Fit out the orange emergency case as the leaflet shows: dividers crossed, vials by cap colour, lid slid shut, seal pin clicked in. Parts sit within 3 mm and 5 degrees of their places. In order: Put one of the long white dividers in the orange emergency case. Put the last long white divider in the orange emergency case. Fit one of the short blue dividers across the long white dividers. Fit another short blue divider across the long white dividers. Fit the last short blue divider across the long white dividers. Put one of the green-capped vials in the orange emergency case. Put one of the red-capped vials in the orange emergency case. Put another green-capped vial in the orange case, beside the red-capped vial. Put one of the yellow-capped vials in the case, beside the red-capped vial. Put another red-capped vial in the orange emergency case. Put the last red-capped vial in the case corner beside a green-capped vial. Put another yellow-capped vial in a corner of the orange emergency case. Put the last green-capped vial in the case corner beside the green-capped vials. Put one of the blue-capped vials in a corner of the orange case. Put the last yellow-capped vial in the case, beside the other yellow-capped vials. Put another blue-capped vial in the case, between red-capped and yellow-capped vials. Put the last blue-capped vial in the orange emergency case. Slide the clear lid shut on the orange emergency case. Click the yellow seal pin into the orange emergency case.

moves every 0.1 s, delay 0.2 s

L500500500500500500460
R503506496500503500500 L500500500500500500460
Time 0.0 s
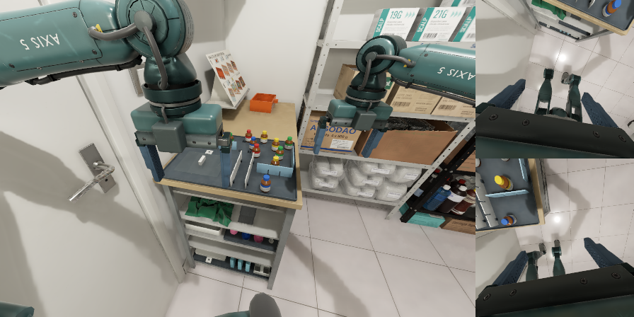C536 R565563341499600500599500487110e606519279 L480553306501600500599499487110e406511300 E507536

R507516490500507500500 L500500500500500500460
R514530482500512500500 L500500500500500500460
R519542475500517500500 L500500500500500500460
R523549470500520500500 L500500500500500500460
R523552468500521500500 L500500500500500500460
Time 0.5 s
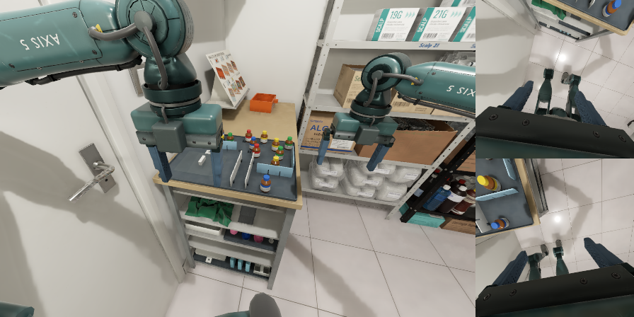C536 R570575334500600500596500471110e614524273 L480553306501600500599499487072e406511300 E507536

R523552468500521500500e525519469 L500500500500500500467
R524552467500522500500e521518470
R524551467500522500500
R524552467500522500500
R524552468500521500500
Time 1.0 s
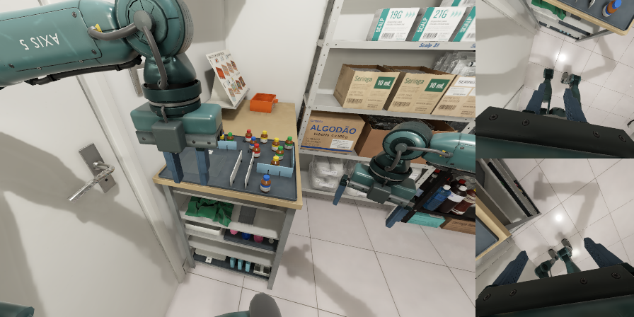C536 R583605316500600500575500433110e626535257 L480553306501600500599499487030e405511300 E507536

R523552468500521500500
R522552466500522500500
R520551464500523500500
R518550462500523500500
R515550460500523500500
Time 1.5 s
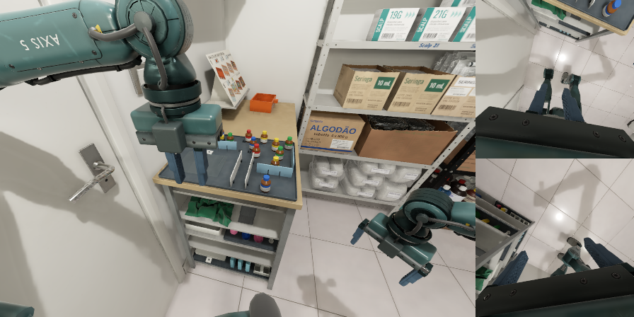C536 R594630300500600500546500411110e632545242 L480553306501600500599499487030e405511300 E507536

R511549457500524500500
R508548456500524500500
R504546454500524500500
R502544452500524500500
R498542450500525500500
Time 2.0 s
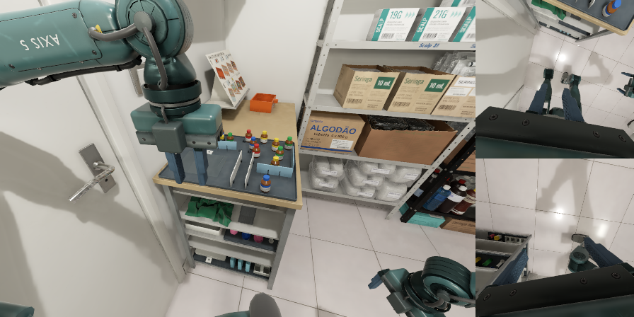C536 R599658275500600500500500400110e633551232 L480553306501600500599499487030e405511300 E507536

R494541449500525500500
R490538448500525500500
R488536447500525500500
R488527458500520500500
R492515475500512500500
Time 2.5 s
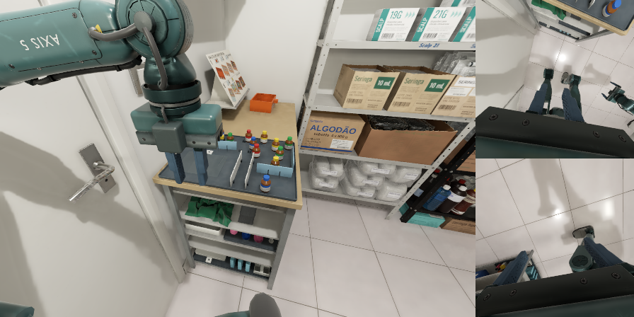C536 R595677250500600500460500408110e632559230 L480553306501600500599499487030e405511300 E507536

R495507487501506500500 L500500500
R497506490500504500500
R496506490500504500500
R496506490500505500500
R495506489500505500500e498508492
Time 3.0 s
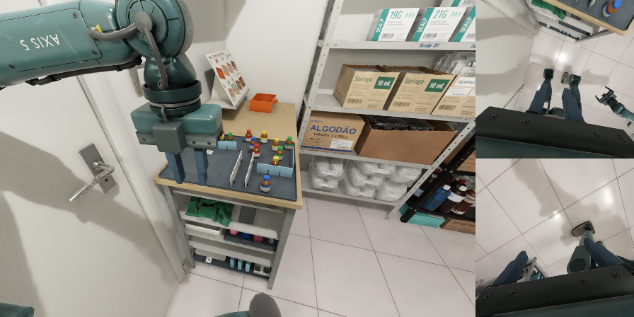C536 R592682241500600500447500415110e631564229 L480553306501600500599499487030e406511300 E507536

R495506490500504500500e498509483
R496506489500504500500e497510476
R496506489500504500500e496510472
R497506489500505500500e495510471
R496506489500505500500e493510469
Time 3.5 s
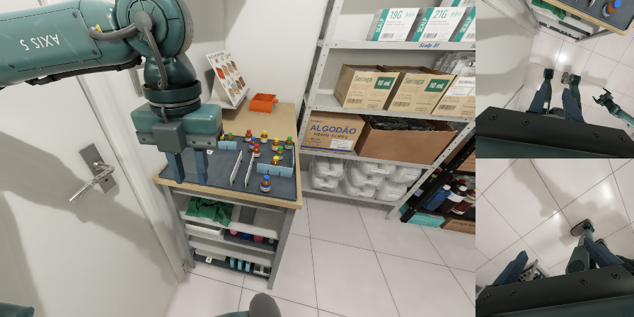C536 R589686236500600500440500420110e629569220 L480553306501600500599499487030e406511300 E507536

R495506489500505500500e491510467
R495506489500505500500e489510465
R495506489500505500500e487510465
R496506489500505500500e484510464
R496506488501505499500e482509464
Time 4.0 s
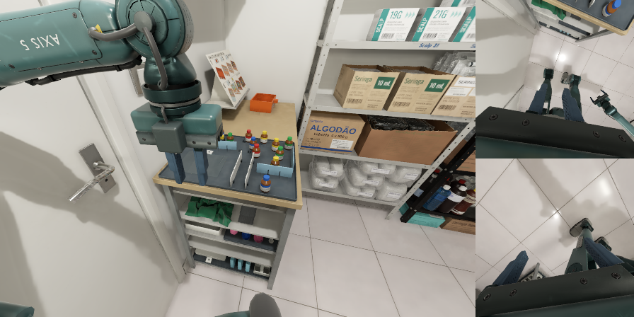C536 R587689229499600500433499426110e624574203 L480553306501600500599499487030e406511300 E507536

R496506488501505499500e480509465
R495506489500505500500e478509466
R496506489500505500500e475509467
R493509483500507500500e458513455
R489514474500510500500e433516442
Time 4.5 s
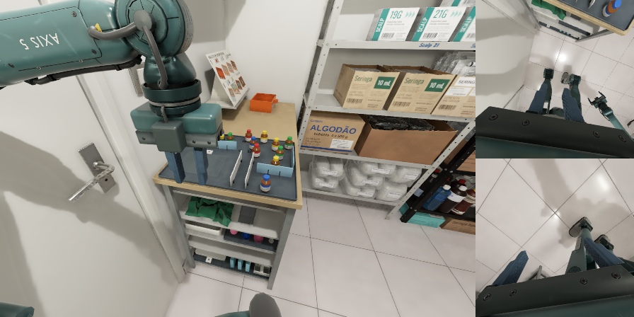C536 R585692223500600500426500433110e613578185 L480553306501600500599499487030e406511300 E507536

R487517467500513500500e418516444
R486519463500515499500e414513457
R482523455500519499500e417509471
R478527448500522499500e432505483
R477528447500522500500e449504492
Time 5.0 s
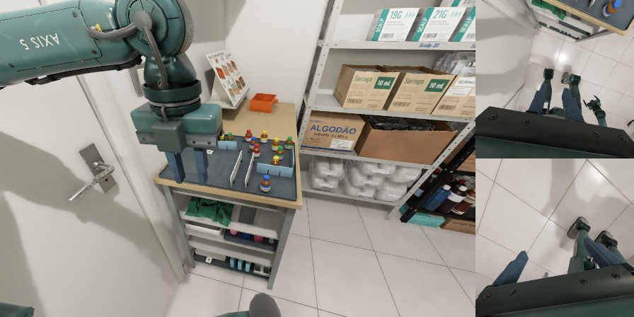C536 R578701207500600500412500452110e574585162 L480553306501600500599499487030e406511300 E507536

R480524454500520500500e458505498
R484518465500515500500e466505502
R489512478500510499500e477504503
R496506491e489503502
R500501498500501500500e497501501
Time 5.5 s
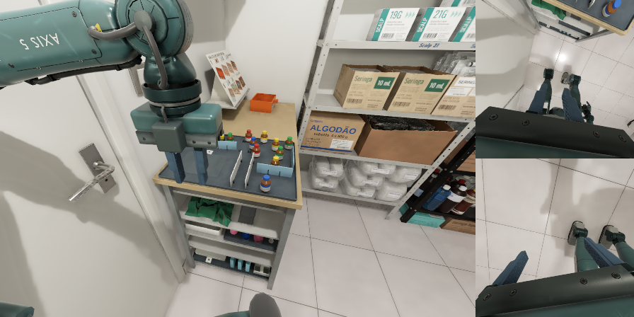C536 R569712185500600500402500482110e554588161 L480553306501600500599499487030e406511300 E507536

hold
hold
hold
B501498501
B503495502
B505492503
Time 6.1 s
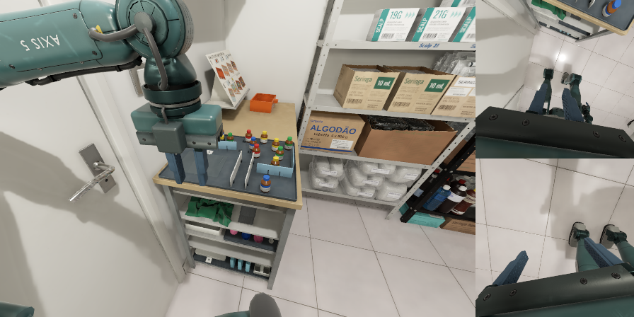C536 R569713185500600500402500483110e554588161 L480553306501600500599499487030e406511300 E507536

B506490503
B508488504
B510485505
B511482507
B512480507
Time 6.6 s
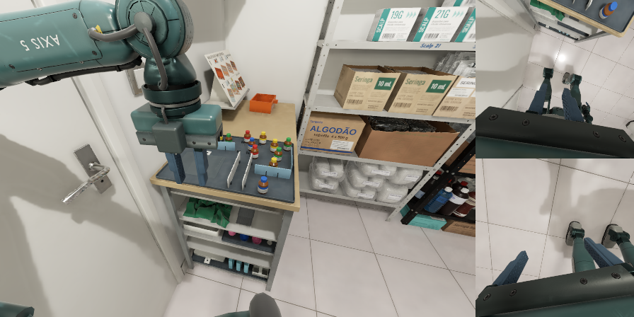C536 R569713185500600500402500483110e555588162 L480553306501600500599499487030e406511300 E507536

B514478508
B516475509
B517473510
B518471510
B519469511
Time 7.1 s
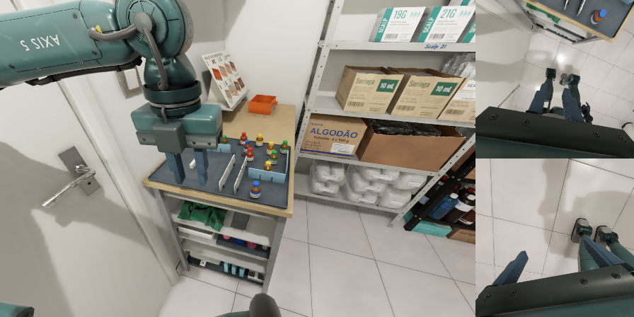C536 R569713185500600500402500483110e555588162 L480553306501600500599499487030e407511300 E507536

B521467512
B522466512
B523465512
B523463513
B524462514
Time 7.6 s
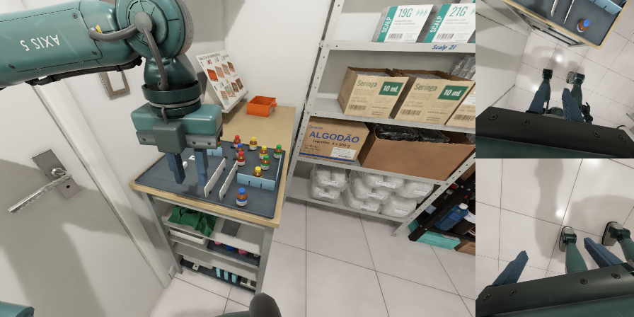C536 R569713185500600500402500483110e554588161 L480553306501600500599499487030e406511300 E507536

B525461514
B526460514
B526460515
B526459515
B526459515
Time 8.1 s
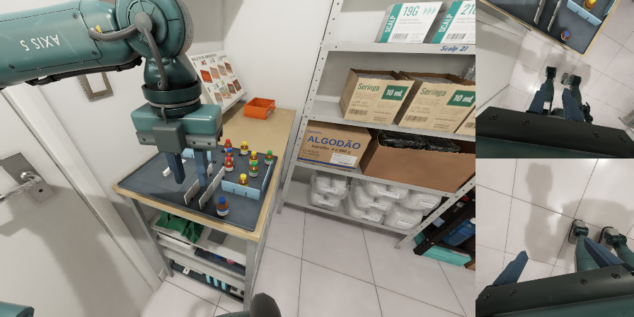C536 R569713185500600500402500483110e556588163 L480553306501600500599499487030e407511300 E507536

B526459515
B526459515
B526459514
B526459514
B525460514
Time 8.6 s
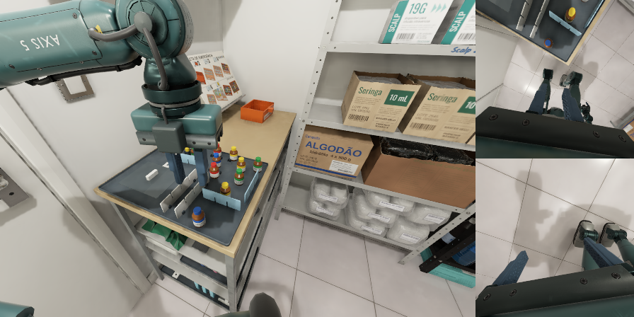C536 R569713185500600500402500483110e556588163 L480553306501600500599499487030e408511301 E507536

B525461514
B524462514
B524463514
B523465513
B522466512
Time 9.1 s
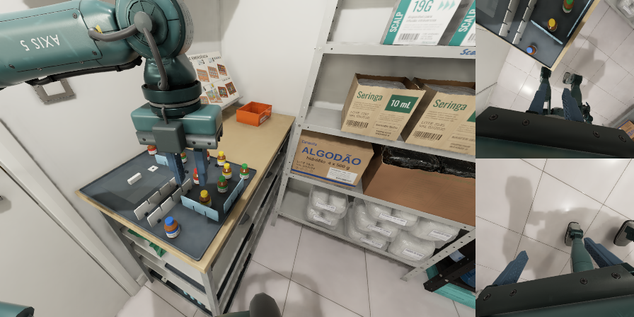C536 R569713185500600500402500483110e553588161 L480553306501600500599499487030e405511300 E507536

B520468511
B519469511
B518471510
B517473510
B516475509
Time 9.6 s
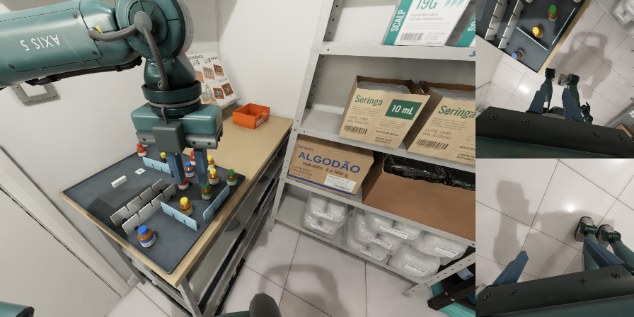C536 R569713185500600500402500483110e553588161 L480553306501600500599499487030e405511300 E507536

B514478508
B513480507
B511482506
B509485506
B508488505
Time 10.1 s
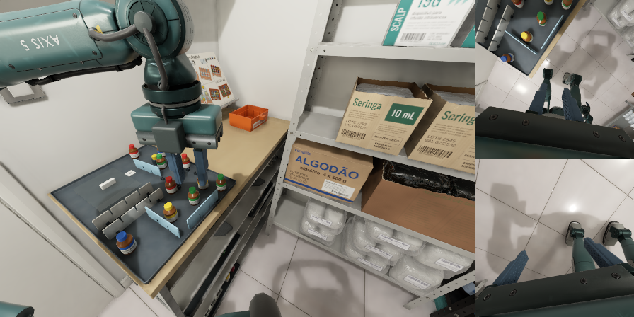C536 R569713185500600500402500483110e554588161 L480553306501600500599499487030e406511300 E507536

B506490504
B505492502
hold
B502498501
B504497502
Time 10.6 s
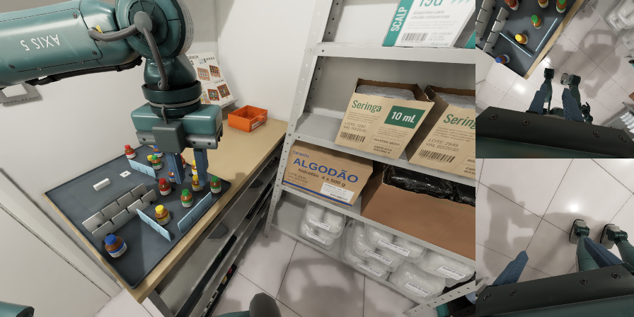C536 R569713185500600500402500483110e553588161 L480553306501600500599499487030e405511300 E507536

B509494504
B517489507
B525484510
B532480513
B537476515
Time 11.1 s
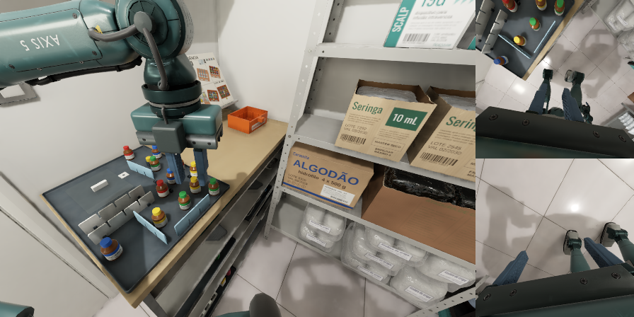C536 R569713185500600500402500483110e555588163 L480553306501600500599499487030e407511301 E507536

B543473517
B548470519
B552468521
B555466523
B558464524
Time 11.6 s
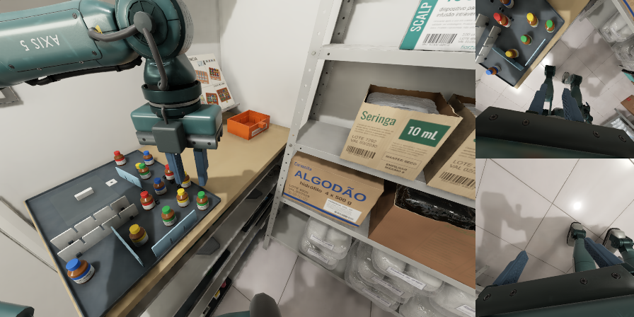C536 R569713185500600500402500483110e556588164 L480553306501600500599499487030e407511302 E507536

B560463524
B561462524
B561462525
B560463525
B558465523
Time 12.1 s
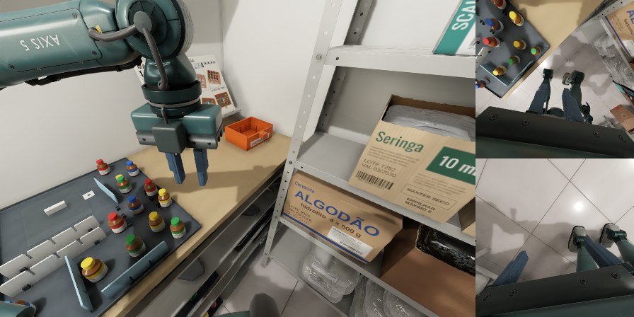C536 R569713185500600500402500483110e553588161 L480553306501600500599499487030e405511300 E507536

B555466522
B551468521
B546471519
B541474517
B536477514
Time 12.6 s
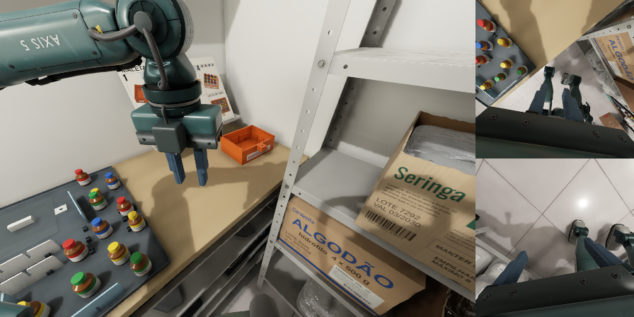C536 R569713185500600500402500483110e553588161 L480553306501600500599499487030e405511300 E507536

B530481512
B523486509
B515490507
B508495504
hold
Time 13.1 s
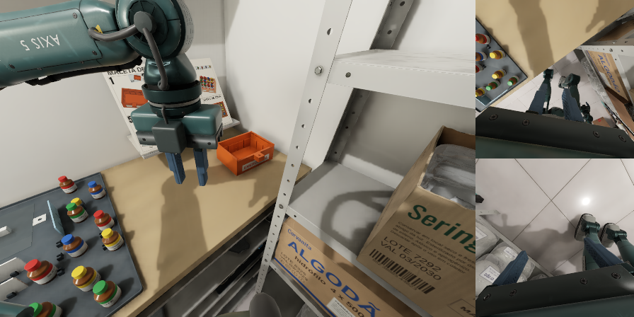C536 R569713184500600500402500483110e553588161 L480553306501600500599499487030e405511300 E507536

hold
hold
hold
hold
hold
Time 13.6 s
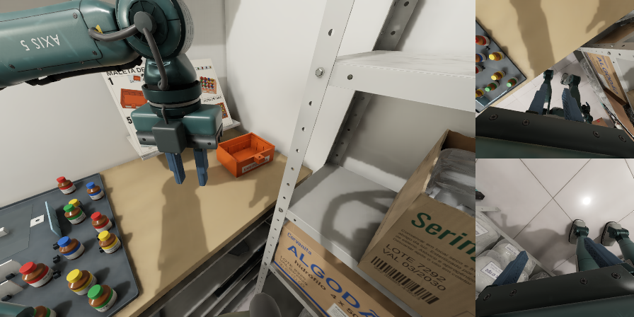C536 R569713185500600500402500483110e554588161 L480553306501600500599499487030e406511300 E507536

E502500
E518500
E548500
E582500
E608500
E618500
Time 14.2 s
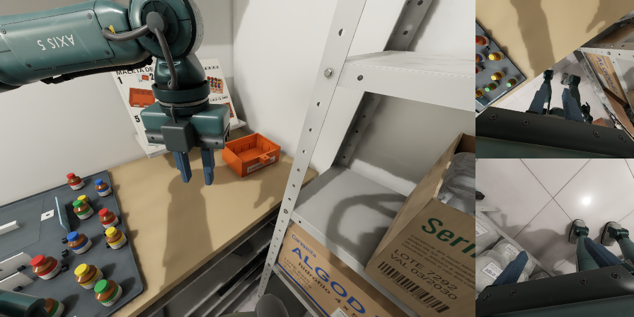C536 R562713174500600500400500498110e543588154 L492553308501600500596499472030e418511313 E516536

E607499
E578499
hold
hold
hold
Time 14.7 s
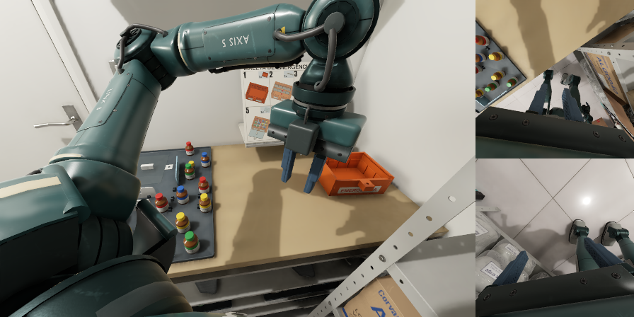C536 R530713151500600500410500544110e504588142 L530553302501600499572499431030e467511341 E543535

hold
hold
hold
hold
L491503505500495500500
L480506510500488500500
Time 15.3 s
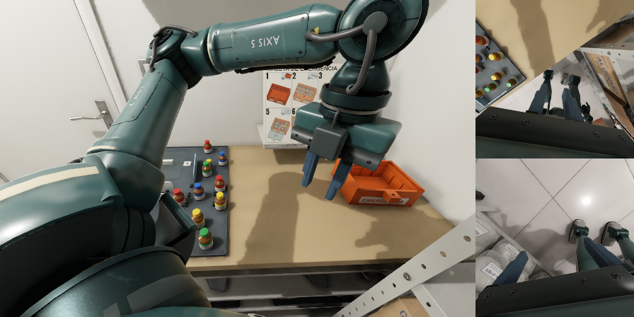C536 R527713150500600500412500548110e500588142 L533553301501600499569499428030e472511342 E546535

L466509518500480500500
L457512523500474500500
L451515527500471500500e438521500
L448516528500469500500e436524493
L446516528500468501500
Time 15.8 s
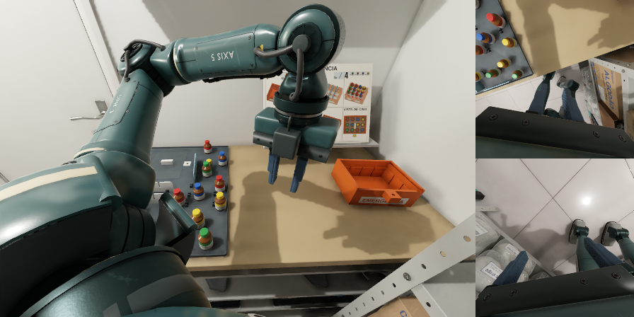C536 R527713150500600500412500548110e500588141 L513559312501600499593498463030e449518344 E546535

L446515528500468501500
L446515529501468501500
L446516529501468501500
L447516528500468501500
L447516529500468501500
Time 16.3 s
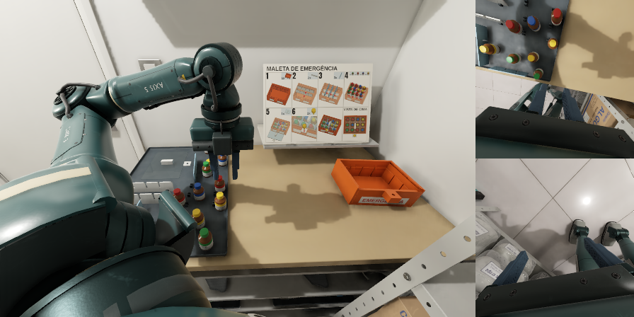C536 R527713150500600500412500548110e500588141 L488567326501600500599499515030e417537334 E546535

L447515529500468501500
L446516529500468501500
L446516530500468501500e472510457
L446516530500468501500e473494456
L446515530501468501500e476480457
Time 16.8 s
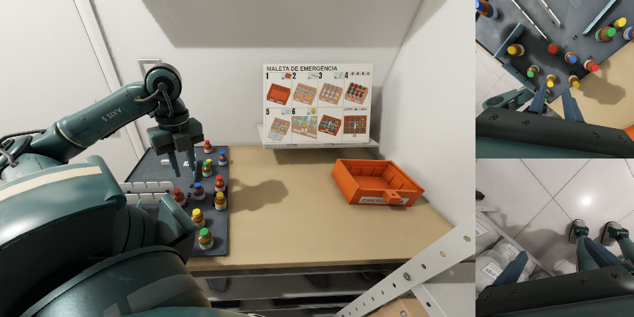C536 R527713150500600500412500548110e501588141 L460576341501600499574500567030e397552312 E546535

L446515530501468501500e482473464
L446515531501468501500e489474472
L446516530501468501500e494487483
L450519528501470501500
L457522525501474501500
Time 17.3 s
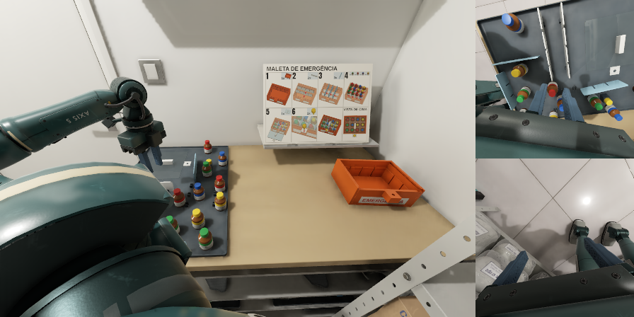C536 R527713150500600500412500548110e501588142 L429585357501600499519500598030e389542296 E546535

L471523517500483501500
L484522510500491500500
L495514505501497500500
L499505502
hold
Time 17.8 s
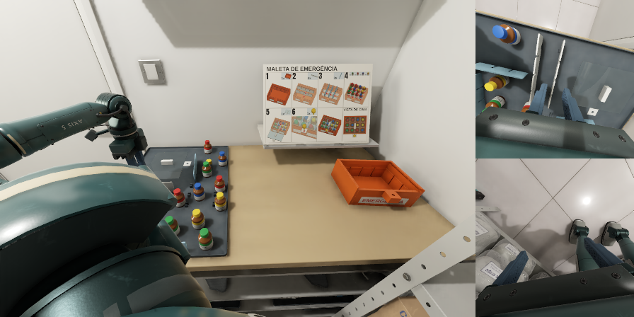C536 R527713150500600500412500548110e501588142 L418595363501600499497501600030e389541295 E546535

hold
L501512500500500500490
L501523499501500500500e499506499
L501529499
L501527499
